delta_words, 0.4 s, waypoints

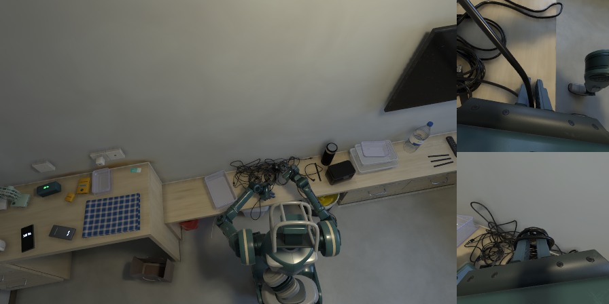R 228 1805 942, -52 30 80, 77 -23 59, 14. L 175 1981 794, 63 78 2, 7 -3 -100, 11. Base. Camera 1998, -6 86 50, 100 7 0

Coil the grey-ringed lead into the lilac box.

R right 102 down 90 near 9 tipnear 14 cw 12 tipright 29 close 14 L right 4 ccw 3 tipleft 19 close 1 B500500500
